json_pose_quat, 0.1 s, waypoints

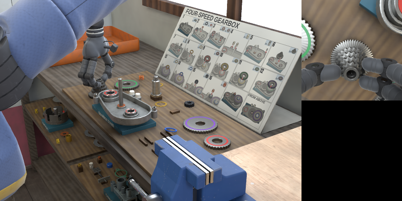R 670 102 58, 0 0 -100, -99 -13 0, 28, tips 0 -27 159, 15 24 160, -15 22 161. Base. Camera -299 -922 597, 71 58 -40, 62 -78 -2
{"arm": {"position": [0.670, 0.102, 0.058], "rotation": [0.001, -0.752, 0.659, -0.001], "gripper": 0.028, "thumb": [0.000, -0.027, 0.159], "index": [0.015, 0.024, 0.160], "middle": [-0.015, 0.022, 0.161]}, "base": [0.000, 0.000, 0.000]}

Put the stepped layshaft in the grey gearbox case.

{"arm": {"position": [0.666, 0.095, 0.100], "rotation": [-0.002, -0.756, 0.655, 0.001], "gripper": 0.013, "thumb": [0.000, -0.010, 0.150], "index": [0.015, 0.009, 0.153], "middle": [-0.015, 0.007, 0.154]}}
